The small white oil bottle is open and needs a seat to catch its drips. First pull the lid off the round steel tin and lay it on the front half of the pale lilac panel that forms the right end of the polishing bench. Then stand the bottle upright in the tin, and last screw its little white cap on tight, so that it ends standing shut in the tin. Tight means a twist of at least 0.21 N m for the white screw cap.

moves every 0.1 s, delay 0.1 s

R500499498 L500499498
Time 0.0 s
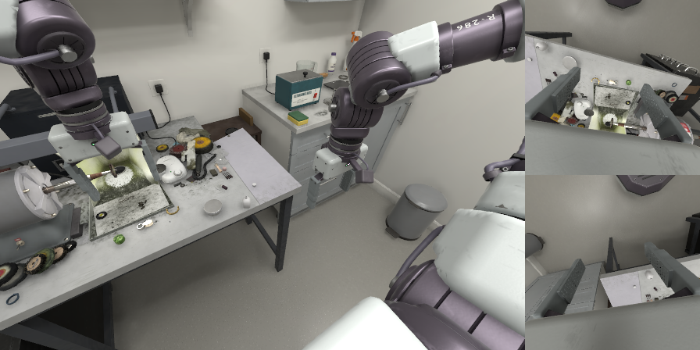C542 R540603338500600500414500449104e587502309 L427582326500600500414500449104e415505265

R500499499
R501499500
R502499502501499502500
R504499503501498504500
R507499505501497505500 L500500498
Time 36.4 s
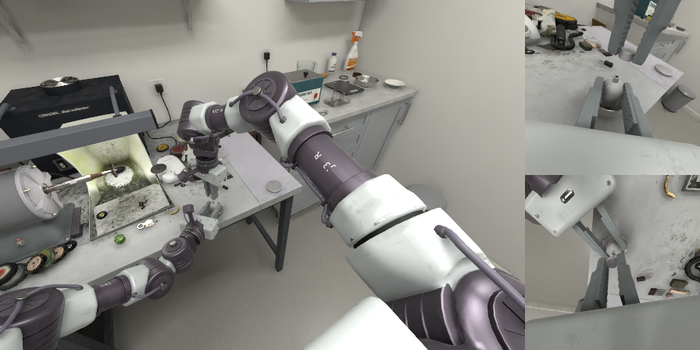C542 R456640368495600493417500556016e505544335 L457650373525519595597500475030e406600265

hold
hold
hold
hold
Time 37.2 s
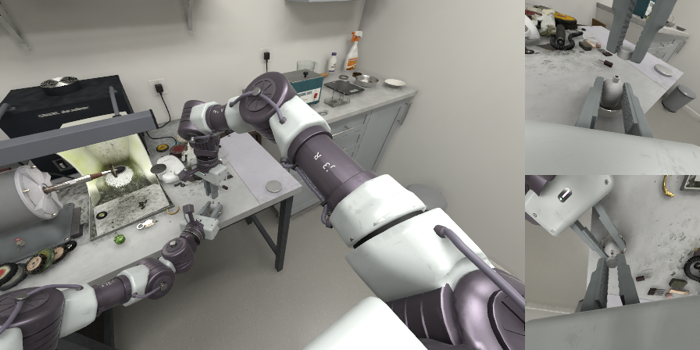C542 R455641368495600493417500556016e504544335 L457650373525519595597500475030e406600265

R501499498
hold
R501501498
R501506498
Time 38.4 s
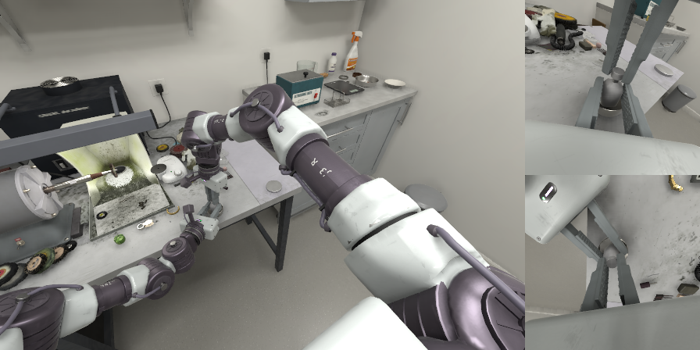C542 R455647368494600493424500565016e505549336 L457650373524519595597500475029e406600265

R501501499500536500500
R501501499500544500500
R501501499500550500500
R501501499500552500500
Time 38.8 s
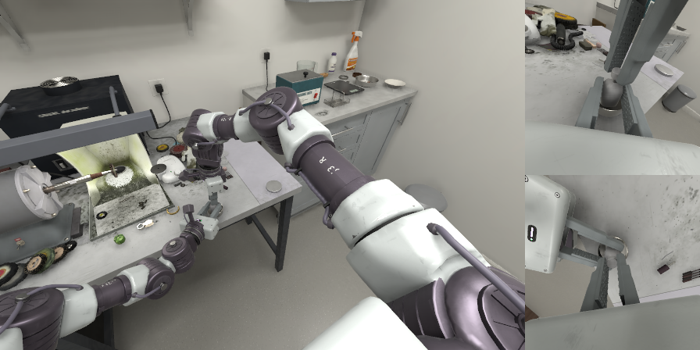C542 R455647368491600498473500596016e509552338 L457650373524519595597500475029e406600265

R501501499500552500500
R501501499500552500500
R501501499500552500500
R501501499500553500500
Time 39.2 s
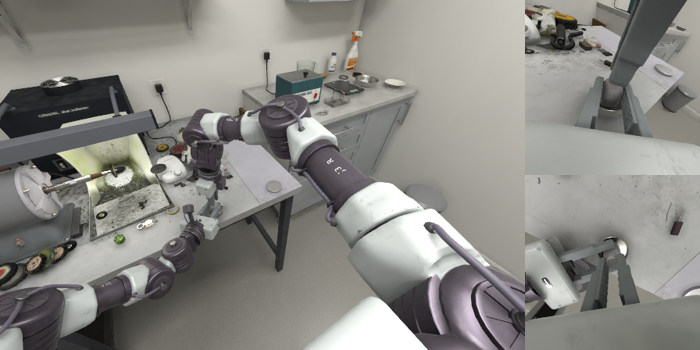C542 R455648368492600504544500590016e512556339 L457650373524519595597500475029e406600265

R501501499500552500500e491504498
R501501498500552500500e488499496
R501501498500552500500e486498495
R501501498500552500500e483498494
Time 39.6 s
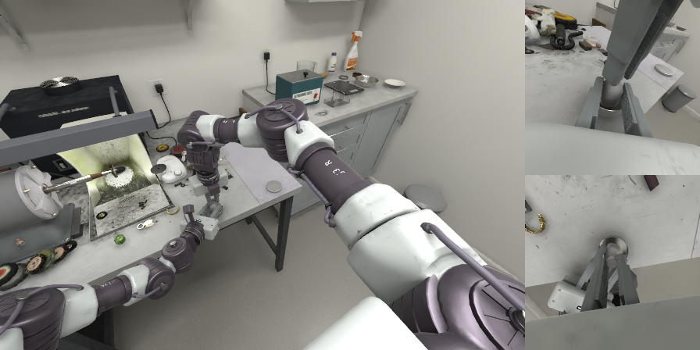C542 R456648368496600508593500537016e509556338 L457651373525519595597500475029e406601265

R501501499500552500500e482499491
R502501499500552500500e481501492
R501501499500552500500e479504490 Le500500502
R501501499500552500500e479504490
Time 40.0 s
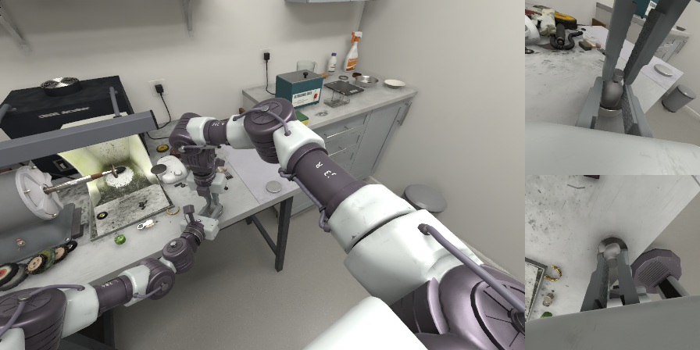C542 R456649368503600508594500465016e503556336 L457651373525519595597500475029e407601265

R502501498500552499500
R502501498500552500500e480507489
R501501498500552500500e479506488 Le501501501
R502501498501552500500e480507488
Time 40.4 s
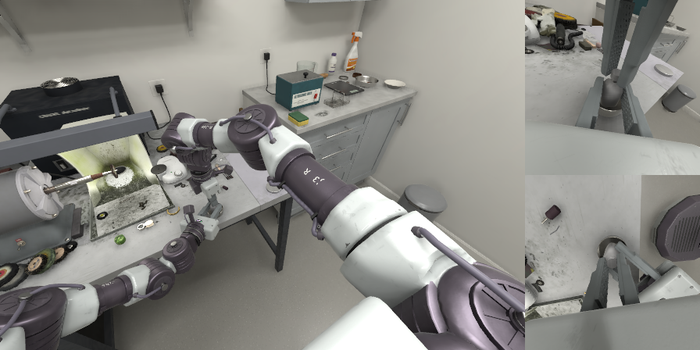C542 R456649368507600503546500411016e496557332 L457651373525519595597500475029e407601266

R501501498501552500500e481510488
R501501498500553500500e482509488
R502501497500552500500e485510490
R502501498500552500500e490509492
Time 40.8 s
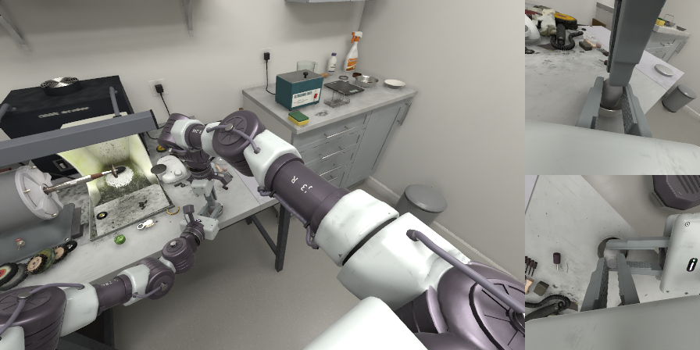C542 R456648368508600497475500403016e491558328 L457650373524519595597500475029e406600266

R502501498501544500500e493507496
R502501498501526500500
hold
hold
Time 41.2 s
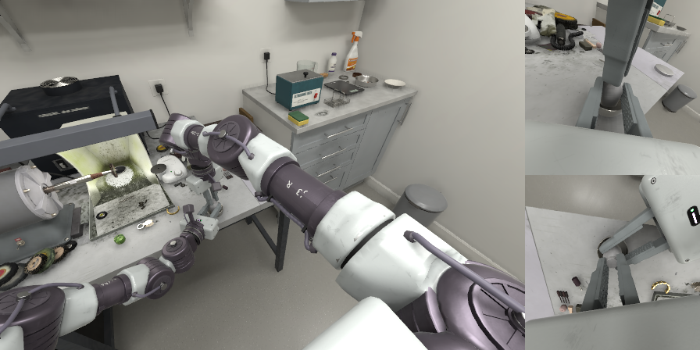C542 R456648368507600495438500421016e489560327 L457650373524520595597500475029e406600266

R502500497500500500510
R502500497500500500508
hold
R502499498
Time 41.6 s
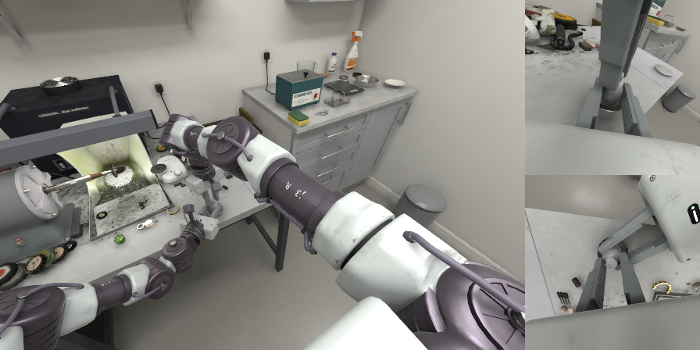C542 R456649368507600494438500421024e489560327 L457650373525519595597500475029e406600266

Re500499501
R503500497502495503500
R503499497505488507500
R502497498504472507500
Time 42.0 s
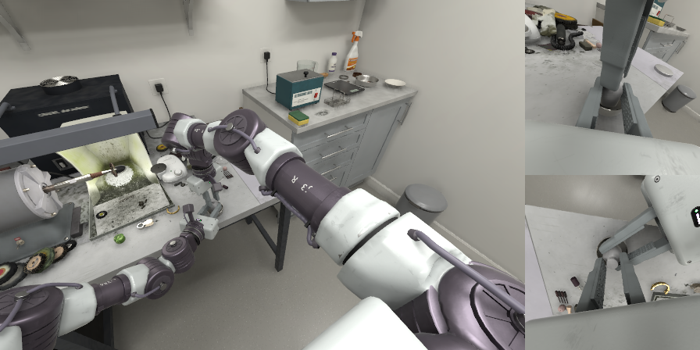C542 R456648368503600498445500417024e499556333 L457650373524519595597500475029e406599266

R501497499502455504500
R499498498500445501500
R499499498500442500500
R500499498500443500500
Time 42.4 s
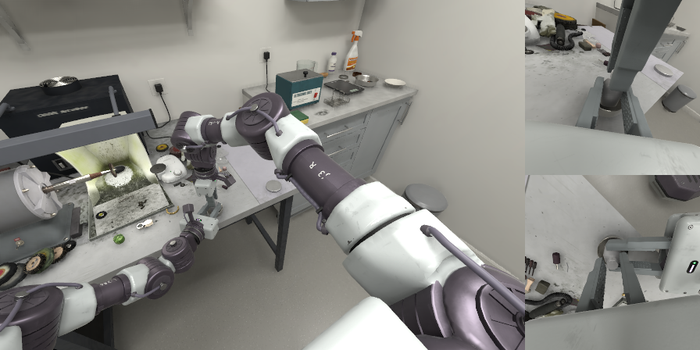C542 R456648368500600500512500401024e502551335 L457650373525519595597500475029e406599266

R502499498500443500500e497499499
R502498498500442500500e498505500
R501499498500442500500
R500500499500442500500e495504498
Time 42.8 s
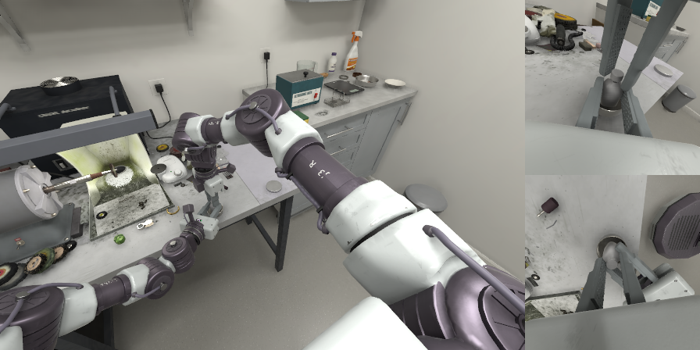C542 R456648368500600500581500441024e502551335 L457650373525519595597500475029e406600266

R500499499500442500500
R501500498500442500500e497505499
R501498498500442500500e496504498
R501499498500442500500e496505498
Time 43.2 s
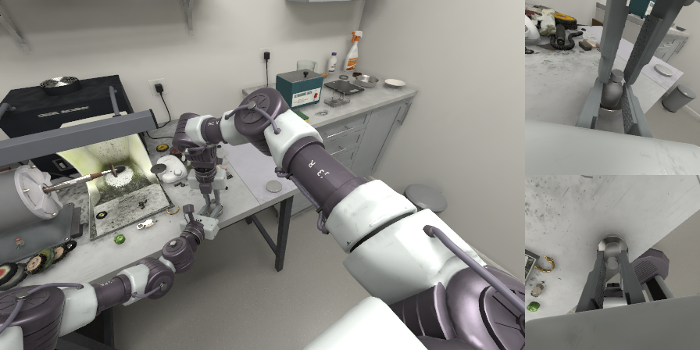C542 R456648368500600500598500519024e502551335 L457650373525519595597500475029e406600266

R501499499500442500500e496503499
R501500498500442500500e496505498
R501498498500442500500e496502498
R501498498500442500500e496503498
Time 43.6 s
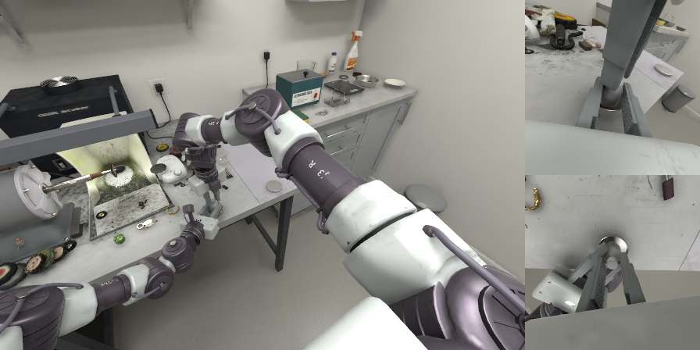C542 R456648368500600500543500590024e502551335 L457650373524519595597500475029e406600266

R501499499500443500500e495502498
R501500499500442500500e495503498
R500499498500442500500e495504498
R501499498500443500500e497504500
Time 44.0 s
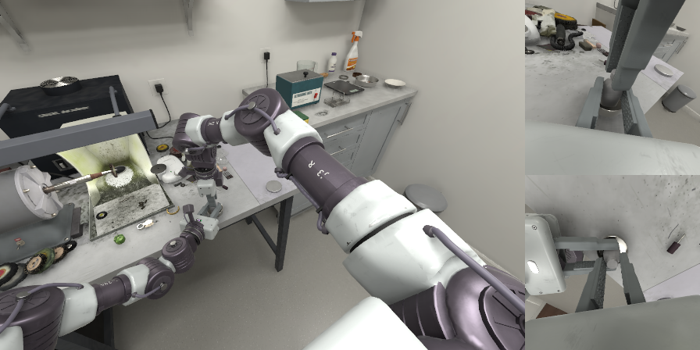C542 R456648368500600500473500596024e502551334 L457650373525519595597500475029e406600266

R501499498500444500500
R501498499500461500500
R501499498500482500500
hold
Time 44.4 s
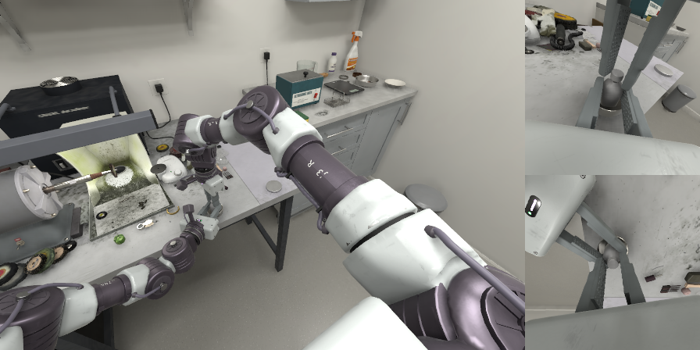C542 R456648368500600500426500568024e501549334 L457650373525519595597500475029e406600266

R501499499500500500476
hold
hold
hold
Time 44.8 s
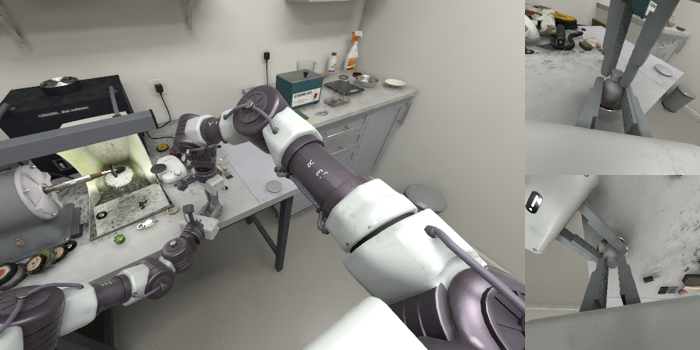C542 R456648368500600500426500567016e501549334 L457650373525519595597500475029e406600266

hold
hold
R501499498500501500500
R501499498500517500500
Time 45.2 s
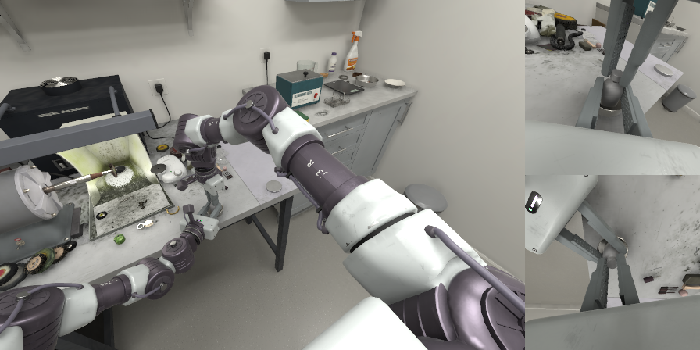C542 R456648368500600500427500568016e501549334 L457650373525519595597500475029e406600266

R501500498500538500500
R501500498500550500500
R501500498500553500500
R501499498500554500500
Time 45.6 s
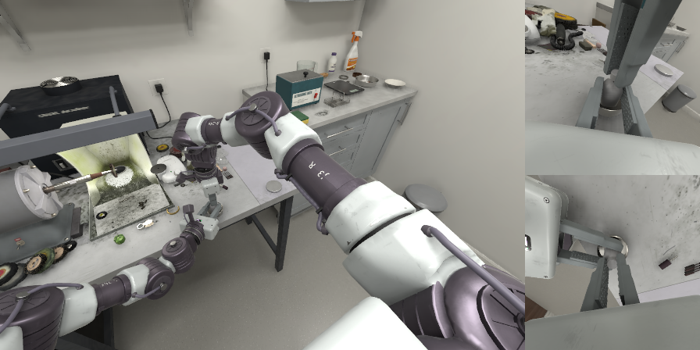C542 R456648368500600500489500599016e502553335 L457650373524519595597500475029e406600266

R501500498500554500500
R501500498501553500500
R501500498501553500500e497508499
R501499498500553500500
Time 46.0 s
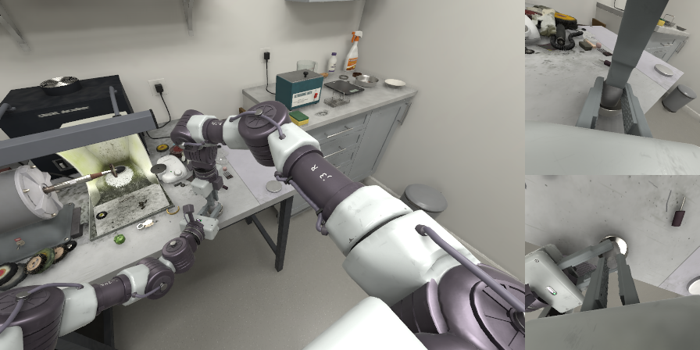C542 R456648368500600500553500585016e503557335 L457650373525519595597500475029e406600266

R501499498500553500500e495502496
R501500498500553500500e496500496
R501499498500553500500
R501499498500554500500e495503498
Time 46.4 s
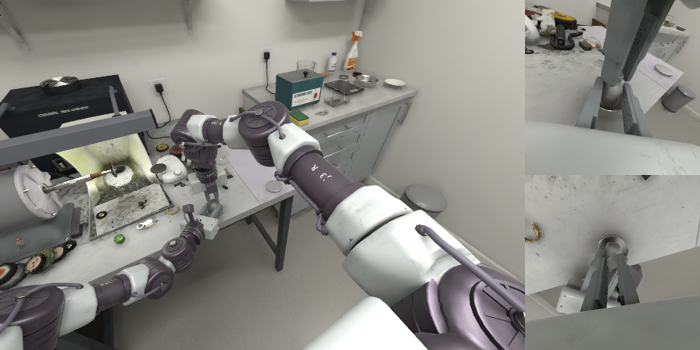C542 R456648368500600500597500525016e503557335 L457650373525519595597500475029e406600266

R501500499500553500500e494501498
R501500499501553500500e496500498
R501500498501554499500e494502497
R501499498500554500500
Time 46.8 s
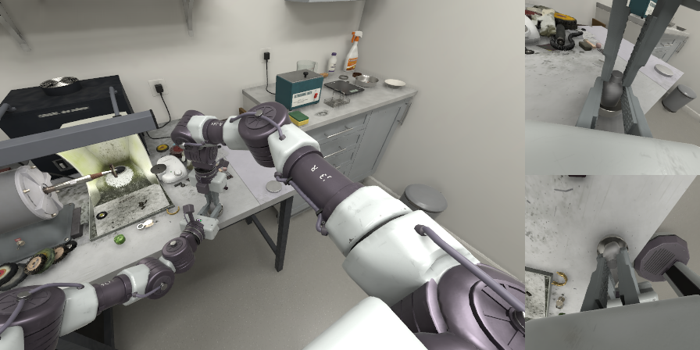C542 R456649368500600500587500451016e502557335 L457650373525519595597500475029e406600266

R501499498500554500500e495503498
R501499499500553500500e494500497
R502500498500553500500
R502500498500554500500e496503499
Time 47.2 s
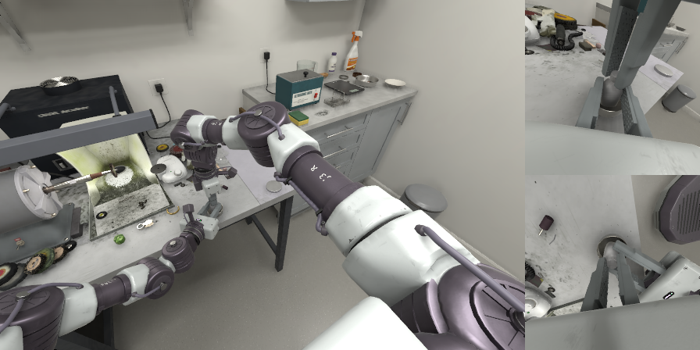C542 R456649368500600500529500404016e502557335 L457650373525519595597500475029e406600266

R502500498500554500500
R501499498500554499500e493502496
R501500498500553500500e496502497
R501499498500549500500e495500499
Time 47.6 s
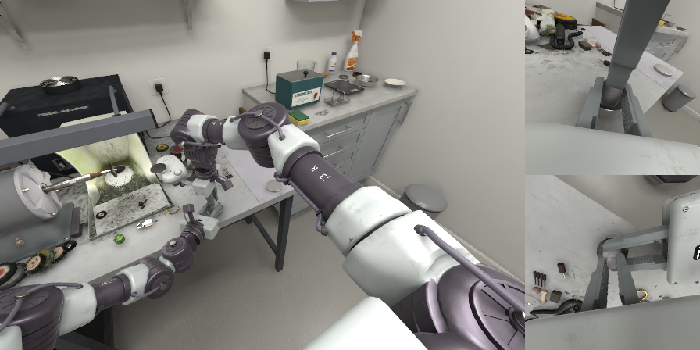C542 R456649368500600500448500415016e502557335 L457650373525519595597500474029e406600266

R501499498500545500500
R501500497500543500500e496503498
R501499498500542500500
R501499498500541500500
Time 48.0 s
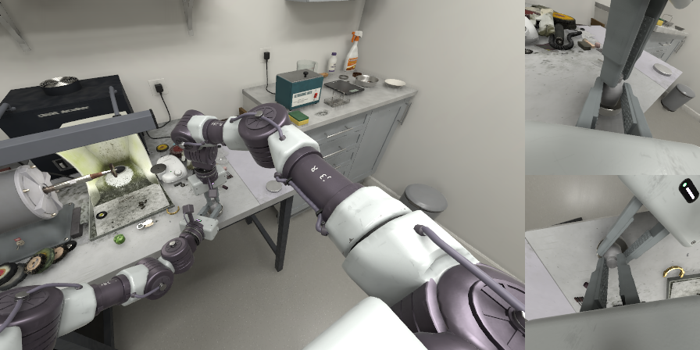C542 R456649369500600500409500459016e502557335 L457650373526519595597500474028e406600266

R501500497500540500500
R501499497500529500500
hold
R501499498500503500500
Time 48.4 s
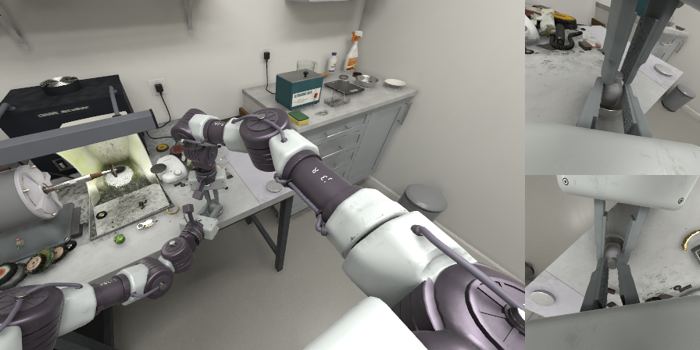C542 R456649368500600500401500489016e502560335 L457650373525519595597500474028e406599266

hold
hold
R501500498500501500510 L500499499500499500510
R501500498500501500509
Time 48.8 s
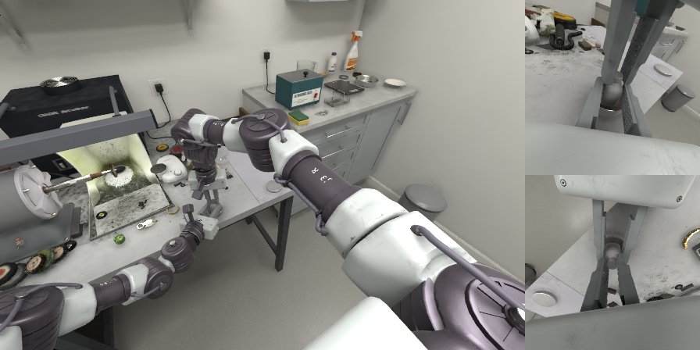C542 R456649368500600500401500490016e502560335 L457650373525519595597500475028e406599266

hold
hold
R501497498500499500504 L500498496501500500503
R501491498500498500500 L498497490
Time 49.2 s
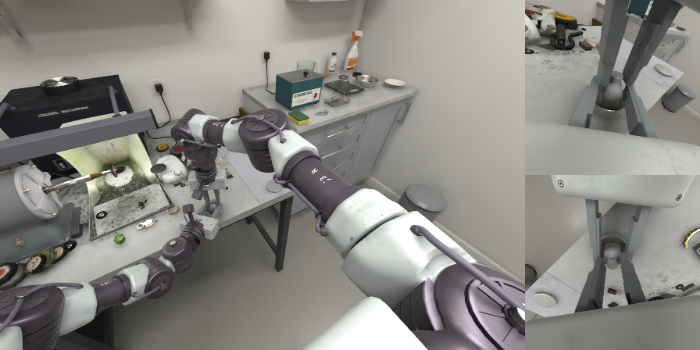C542 R456649368500600500401500490026e502560335 L457650373525519595597500475042e406600265

R502483498500495500513e499487499 L495495481500500500508
R504474498500490500500e504476503 L492489469
R510465499500486500513e511467504 L490484460500500501507
R519459501500484500500e519462505 L490478458
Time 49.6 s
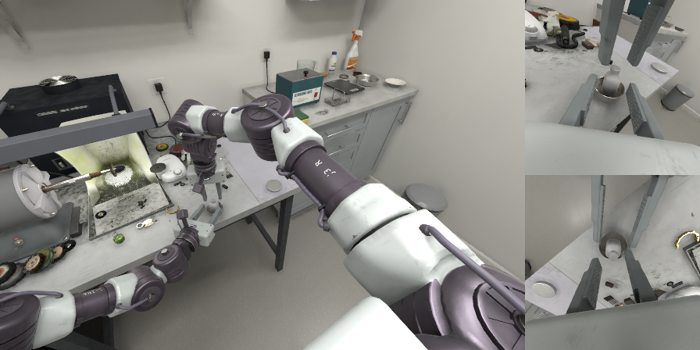C542 R457639369500600500403500477043e506549336 L454646362524520595597500475053e397596260

R526460502500484500509e525467506 L492476464
R529467503500486500500e524471504 L494482474
R525475503499489500503e519476501 L497488485
R519482503499492500500e511482499
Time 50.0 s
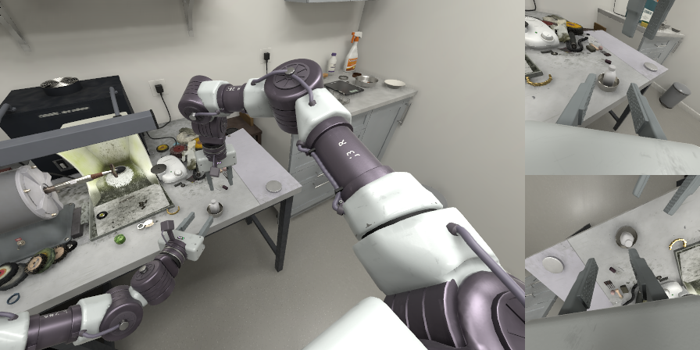C542 R467626371500600500409500458054e517537339 L451639351524520595597500475053e388593254

R511489501500495500500
R505494499
hold
hold
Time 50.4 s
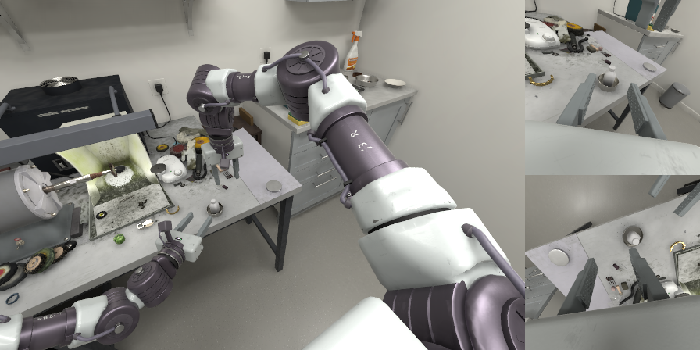C542 R470622371500600500411500454054e519533338 L451639350524519595597500475053e388592254

L500499498
hold
hold
hold
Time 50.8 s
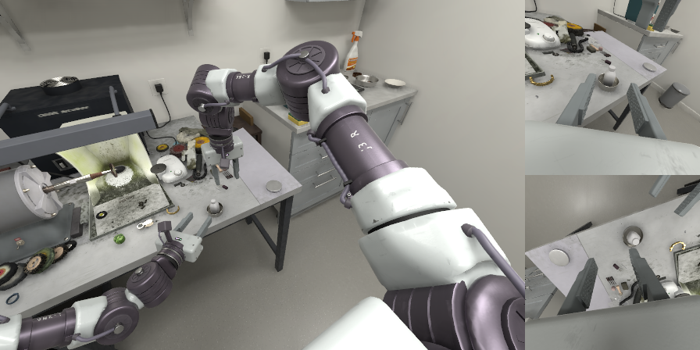C542 R470622371500600500411500454054e519533338 L451639350524519595597500475053e388592254

hold
hold
hold
hold
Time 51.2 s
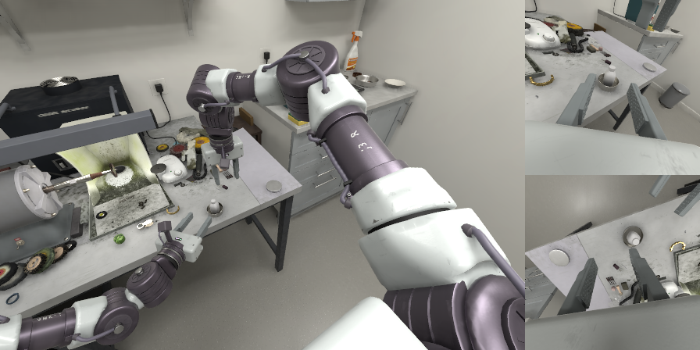C542 R470622371500600500411500454054e519533338 L451639350524519595597500475053e388592254

done
